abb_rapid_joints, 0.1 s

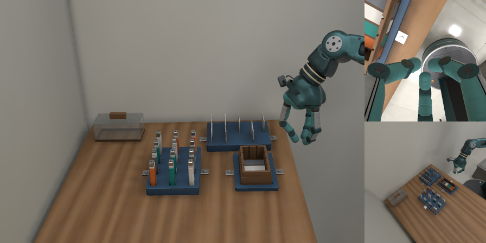R joints -9 14 75 27 -59 135, 499 110 97, 1 0 -100, -70 -72 0, 12, tips 0 -15 152, 12 7 152, -12 7 152. Torso joints 831. Base. Camera -161 1012 686, 70 -56 -44, -64 -76 -6
MoveAbsJ [-9.1,14.2,75.3,26.6,-58.5,135.5], vmax, fine, tool0;
g_MoveTo 12.1;
Set_thumb [0.0,-15.5,152.2];
Set_index [11.6,6.7,151.6];
Set_middle [-12.2,7.1,151.6];
Set_torso [830.7];
Set_base [0.0,0.0,0.0];

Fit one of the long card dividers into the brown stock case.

MoveAbsJ [-9.0,15.1,73.6,26.9,-58.1,135.1], vmax, fine, tool0;
g_MoveTo 13.9;
Set_thumb [0.0,-15.3,152.8];
Set_index [12.6,7.8,152.1];
Set_middle [-13.5,7.8,152.1];
Set_base [36.5,0.0,0.1];
